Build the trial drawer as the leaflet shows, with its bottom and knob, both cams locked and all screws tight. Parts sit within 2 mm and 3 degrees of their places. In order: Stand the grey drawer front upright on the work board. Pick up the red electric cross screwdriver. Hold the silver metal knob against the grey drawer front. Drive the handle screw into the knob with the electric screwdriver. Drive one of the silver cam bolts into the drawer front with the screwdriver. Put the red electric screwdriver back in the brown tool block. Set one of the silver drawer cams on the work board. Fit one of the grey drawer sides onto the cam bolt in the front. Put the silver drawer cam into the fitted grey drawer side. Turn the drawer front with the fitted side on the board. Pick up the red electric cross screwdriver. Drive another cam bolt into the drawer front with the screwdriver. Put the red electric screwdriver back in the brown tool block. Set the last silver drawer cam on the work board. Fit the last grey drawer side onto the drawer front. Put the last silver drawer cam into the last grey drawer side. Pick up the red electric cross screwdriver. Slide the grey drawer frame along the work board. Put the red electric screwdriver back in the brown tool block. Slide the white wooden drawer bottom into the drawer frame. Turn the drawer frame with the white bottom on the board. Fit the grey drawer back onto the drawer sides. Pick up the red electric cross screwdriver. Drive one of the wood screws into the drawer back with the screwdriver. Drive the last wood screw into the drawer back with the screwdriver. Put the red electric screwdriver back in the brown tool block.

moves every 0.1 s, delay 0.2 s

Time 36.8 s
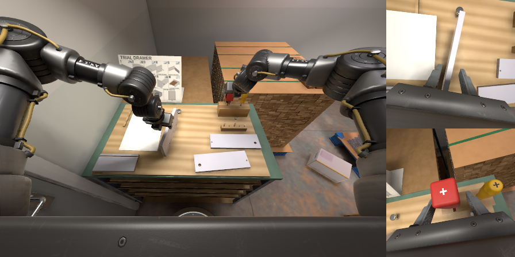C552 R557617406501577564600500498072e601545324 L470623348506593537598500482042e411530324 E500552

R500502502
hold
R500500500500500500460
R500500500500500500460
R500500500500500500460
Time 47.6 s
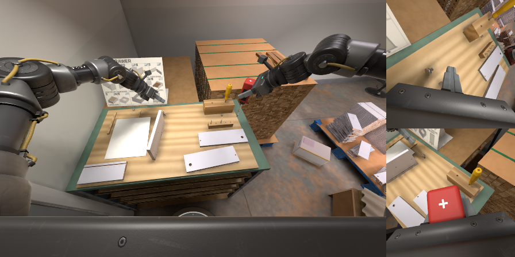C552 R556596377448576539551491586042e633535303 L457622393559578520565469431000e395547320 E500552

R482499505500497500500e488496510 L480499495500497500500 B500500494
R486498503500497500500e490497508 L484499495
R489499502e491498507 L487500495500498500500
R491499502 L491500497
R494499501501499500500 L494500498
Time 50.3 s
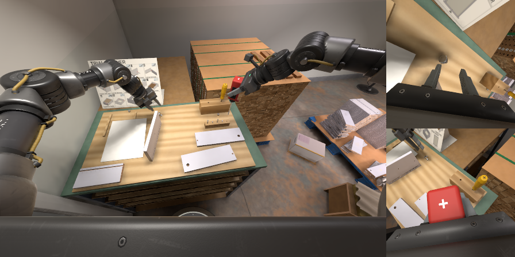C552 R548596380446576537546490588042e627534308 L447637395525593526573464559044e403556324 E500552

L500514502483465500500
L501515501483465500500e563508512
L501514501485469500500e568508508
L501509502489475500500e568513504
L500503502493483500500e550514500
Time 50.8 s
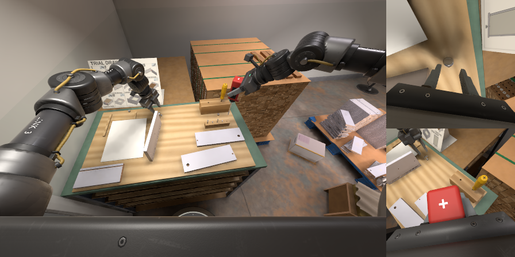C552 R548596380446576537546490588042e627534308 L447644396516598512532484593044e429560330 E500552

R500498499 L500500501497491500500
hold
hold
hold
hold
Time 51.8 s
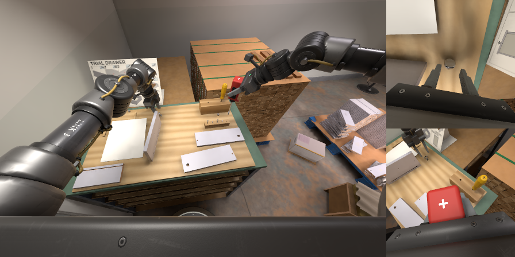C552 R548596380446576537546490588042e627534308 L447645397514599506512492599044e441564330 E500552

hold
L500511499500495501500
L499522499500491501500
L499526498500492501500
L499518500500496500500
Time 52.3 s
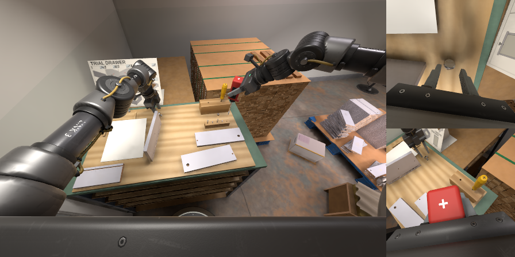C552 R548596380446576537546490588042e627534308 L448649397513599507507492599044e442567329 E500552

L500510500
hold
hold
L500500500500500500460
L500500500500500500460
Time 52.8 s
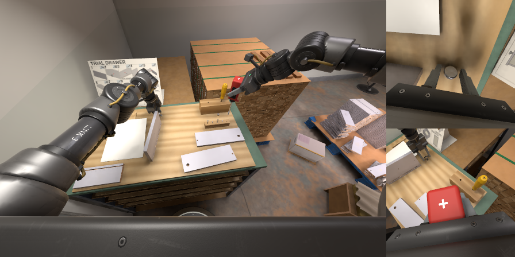C552 R548596380446576537546490588042e627534308 L447654397513599507503492600044e443570329 E500552

L500500500500500500460
L500499500500500500461
hold
hold
L500500499
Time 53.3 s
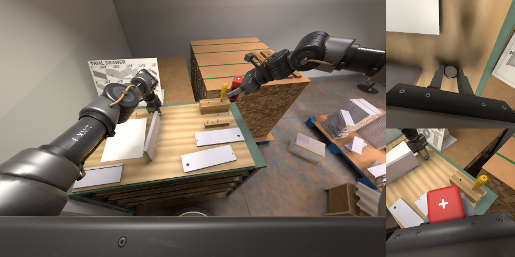C552 R548596380446576537546490588042e627534308 L447654397513599507503493600031e443570328 E500552

hold
hold
hold
hold
hold
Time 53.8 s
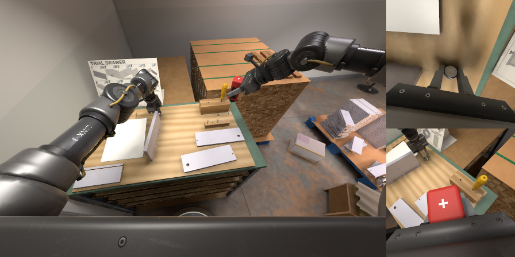C552 R548596380446576537546490588042e627534308 L448654397513599507503493600030e443570329 E500552

L498499499
hold
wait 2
R495498496505491497500 L500490500e494490502
R490498492511482494500 L500479499e486479504
R485497489516473491500 L499464497500500499500e475467506
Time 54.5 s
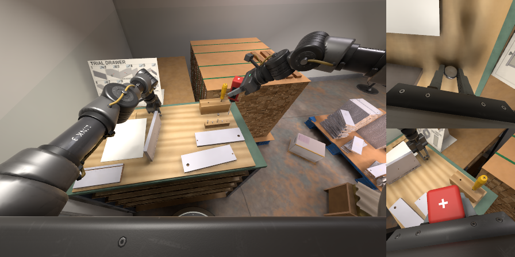C552 R548596380446576537546490588042e627533308 L447654397513599507503493600030e442569329 E500552

R483497487519470490500 L498454493499500499500
R482498486520468490500 L496445490498500498500
R482501485521466490500 L496441487497500497500e462453498
R482503486521466490500 L496440485497499496500e463452494
R482506486521467490500 L495441483496499497500e468450492
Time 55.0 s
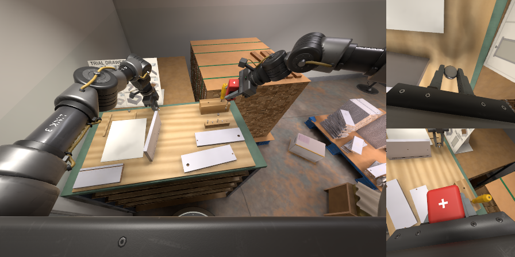C552 R541595374442575532500461592042e625531309 L446635395514599506503493600030e427551330 E500552

R482509486522467491500 L494442480495499496500e473453489
R482511486522467492500 L492444475494499495500e473454486
R483513486523467493500 L489450467493498493500e465459482
R482514486523468493500 L487459459491497491500e457466478
R481517485524467494500 L483475449489496489500e448477474
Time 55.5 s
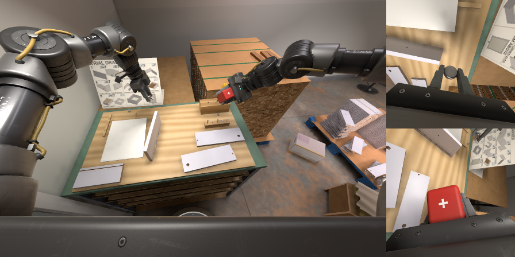C552 R532599368437573525449437558042e622531311 L444608386521598501501499600030e412529324 E500552

R480517486524467494500 L481491445488496488500e444493473
R481520486524467495500 L482513446488497488500e445512475
R482521487525468495500 L485530453489497489500
R482523486525469496500 L489545464491498492500
R483524486526468497500e488510509 L492553472493498494500
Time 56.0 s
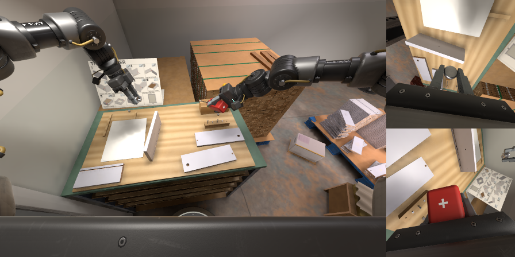C552 R523608362432571518427432497042e617535315 L436602363537592487497515599030e388528313 E500552

R483525486526468498500e486513510 L494557479495499495500
R483528486526469498500e486515510 L495557483496499496500
R482530486526470499500e486524510 L495557485497499497500
R482533486527470499500e487529509 L498554486498499497500
R482536487528470500500 L508539490499499498500
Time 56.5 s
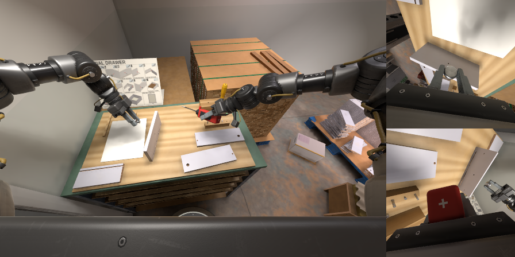C552 R515621355428568511442450436042e611542320 L433628352545587479497525597030e380546310 E500552

R482538486528470501500 L519521494
R482539486528470501500e484537507 L524506498
R482538486526472501500 L520501498
R477527490518481501500 L512500499
R474512496509491501500
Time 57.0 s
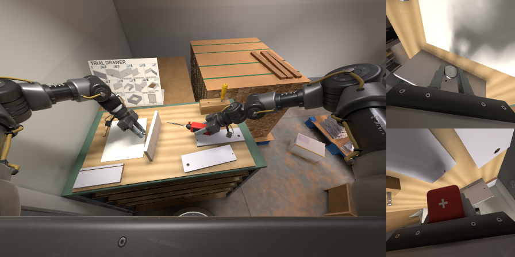C552 R505640348424565503488491401042e604557323 L439641348547585478496527596030e381553312 E500552

R476502499503497500500
R484500500 L499499499
hold
hold
hold
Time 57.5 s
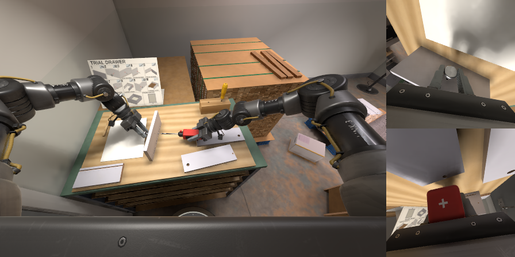C552 R496644348423564502497500400042e597561326 L441641348547585478496527596030e382553312 E500552

hold
hold
R497498499 L504500500
R495498499 L508500500499500499500
R495498499 L510500499
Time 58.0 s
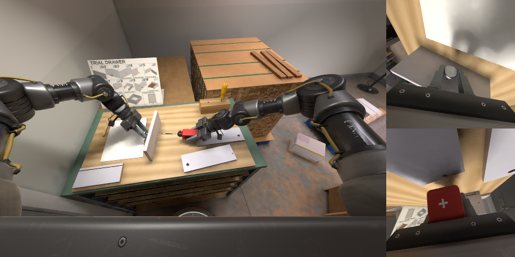C552 R496644348423564502497499400042e596561326 L441641348547585478496527596030e382553312 E500552

L507499499
L504499499
hold
hold
R500499499
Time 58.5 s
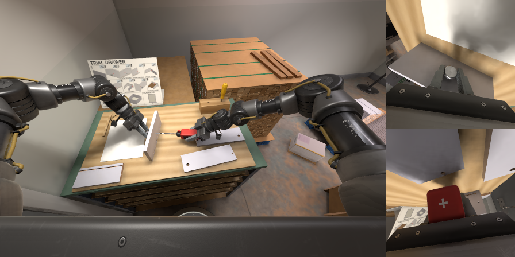C552 R494643348423564502497499400042e595561326 L444641348548585477497528596030e383554313 E500552

R499499499 L501500499
R498499499
R496499499
R494499500
R492499500
R490499500
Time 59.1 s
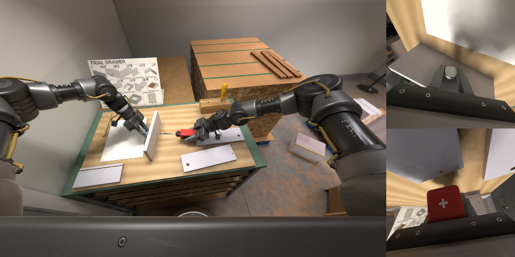C552 R493644348423564502497500400042e594561326 L444641348548585477496528596030e383554313 E500552

R488498499
hold
R497499499
hold
hold
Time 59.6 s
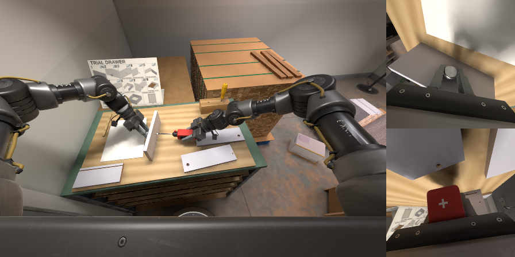C552 R490644347423564502497499400042e591562327 L444641348548585477497528596030e383554313 E500552

hold
R498499500 L501499500
R496499500 L502499500
R495499499 L504499500
R495498499 L505499500
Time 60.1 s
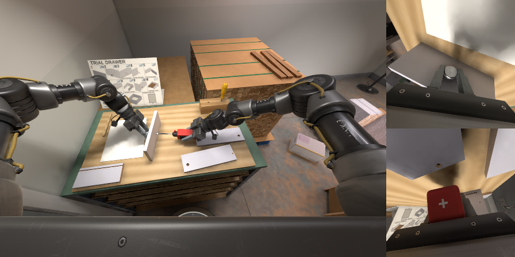C552 R489644348423564502497499400042e591562327 L444641348548585477496528596030e383554313 E500552

hold
hold
hold
L505500499
hold
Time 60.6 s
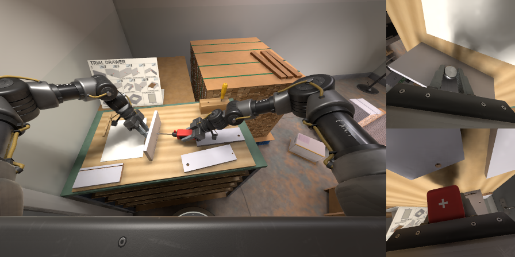C552 R489644348424565502497499400042e591562327 L444641348547585477496528596030e383554313 E500552

hold
R493498499 L506500499
R492498500 L507499499
R490498500 L508499499
R489497500 L510499499
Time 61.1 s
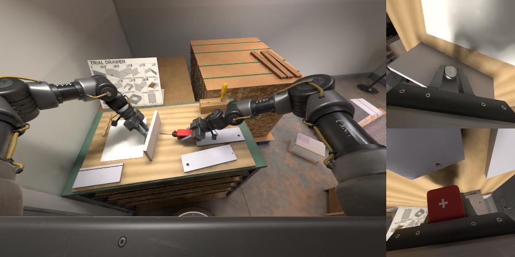C552 R489644348424565502497499400042e590562327 L444641348547585477496528596030e383554313 E500552

R489497499
hold
hold
hold
hold
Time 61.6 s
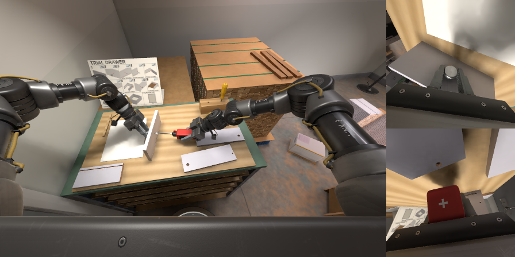C552 R489644348424565503496499400042e590562327 L444640348546586477495528596030e383554313 E500552

hold
hold
hold
hold
hold
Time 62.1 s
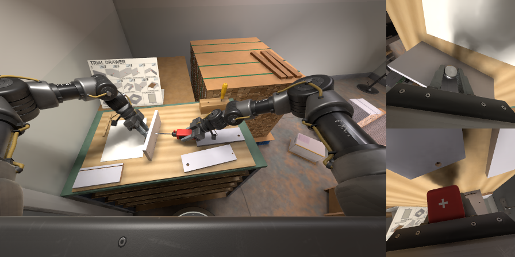C552 R489644348424564502497499400042e590562327 L444640348546586478495528596030e383554313 E500552

hold
hold
R490498499
hold
R488498499 L511500499
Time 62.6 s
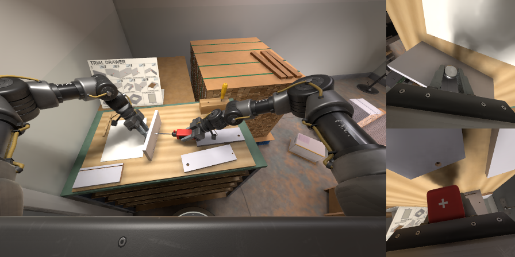C552 R489644348424564502497499400042e590562327 L444640348546586477495528596030e383554313 E500552

R487498499
hold
hold
hold
hold
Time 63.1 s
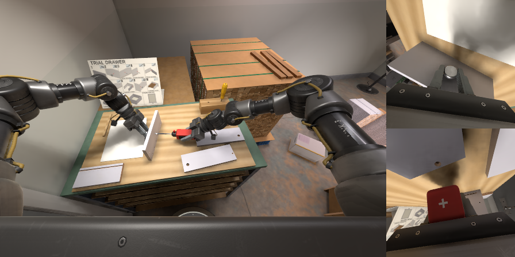C552 R488644348423564502497499400042e590562327 L444640348546586478495528596030e383553313 E500552

hold
hold
hold
hold
hold
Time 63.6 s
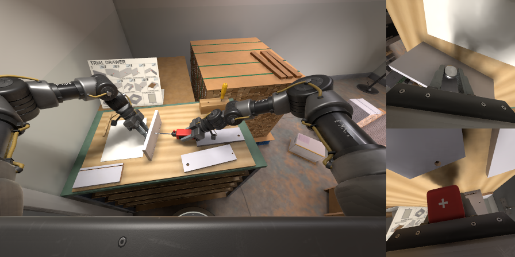C552 R488644348423564503496500400042e590562328 L444640348546586477495528596030e383553314 E500552

R487498498
R487498498
hold
hold
hold
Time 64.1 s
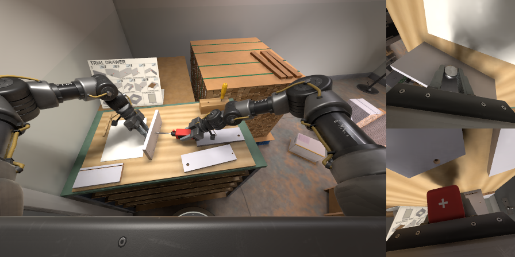C552 R487644349424564505494500400042e589562327 L445640348546585477496528596030e384554314 E500552

R491498495500496501500
hold
R490498495 L509500501
L510500501
hold
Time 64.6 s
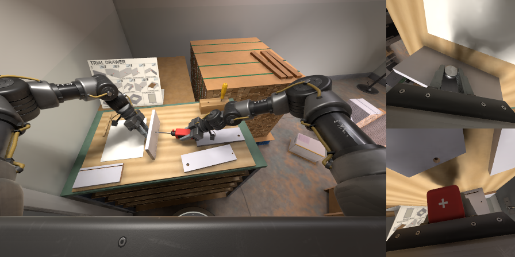C552 R487644349423564505494500400042e589562327 L445640348546585477496528596030e384554314 E500552

R490499495
hold
hold
R490498495
hold
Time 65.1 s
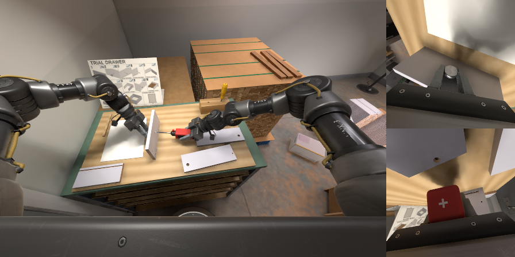C552 R487644349423564505494500400042e589563327 L445640348546586477496528596030e384554314 E500552

hold
hold
hold
hold
hold
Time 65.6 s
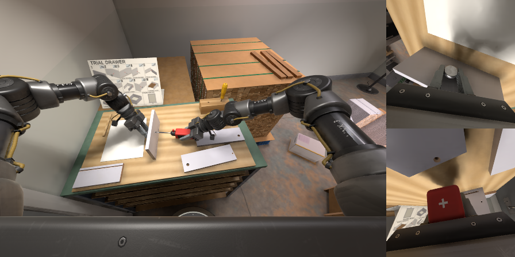C552 R487644349423564505493500400042e589563327 L445640348546586477496528596030e384554314 E500552

hold
hold
hold
hold
hold
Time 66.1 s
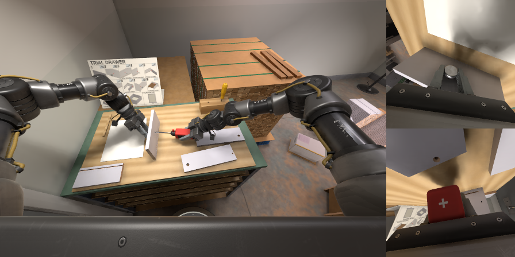C552 R487644349424564505493500400042e589562327 L445640348546586477496528596030e384554314 E500552

hold
hold
hold
hold
hold
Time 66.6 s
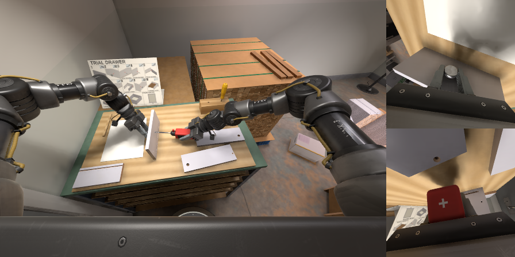C552 R487644349424564505493500400042e589563327 L445640348546586477496528596030e384554314 E500552

hold
hold
hold
hold
hold
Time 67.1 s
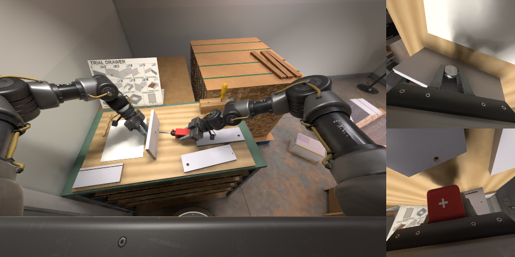C552 R487644349424564505494500400042e589563327 L445641348546586477496528596030e384554314 E500552

hold
hold
hold
hold
hold
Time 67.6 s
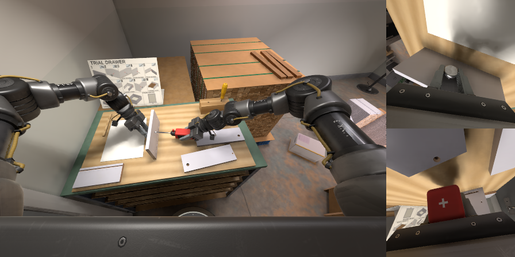C552 R487644349424564505494500400042e589562327 L445641348546585477496528596030e384554314 E500552

hold
hold
hold
hold
hold
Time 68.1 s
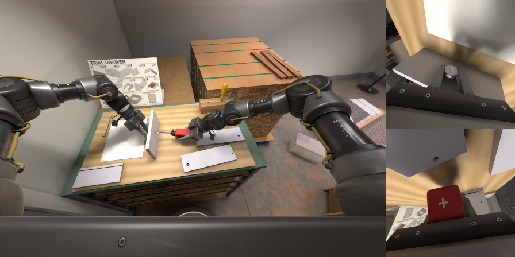C552 R487644349424564505494500400042e589562327 L445641348546586477496528596030e384554314 E500552

hold
hold
hold
hold
hold
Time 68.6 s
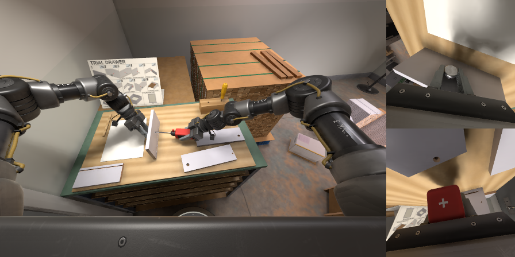C552 R487644349424564505494500400042e589562327 L445641348546586477496528596030e384554314 E500552

hold
hold
hold
hold
hold
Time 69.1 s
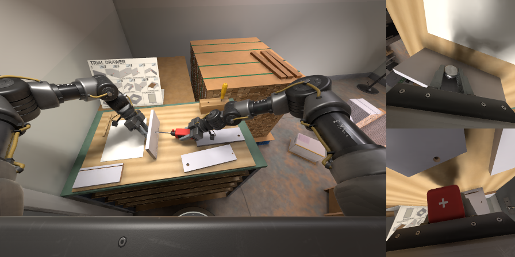C552 R487644349424564505494500400042e589563327 L445641348546585477496528596030e384554314 E500552

hold
hold
hold
hold
hold
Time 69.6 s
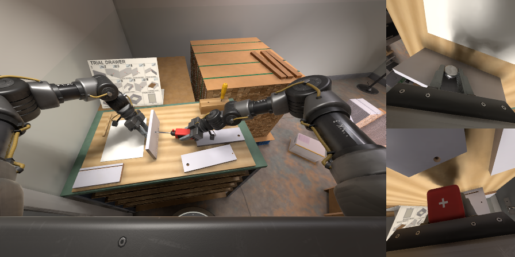C552 R487644349424564505494500400042e589563327 L445641348546585477496528596030e384554314 E500552

hold
hold
hold
hold
hold
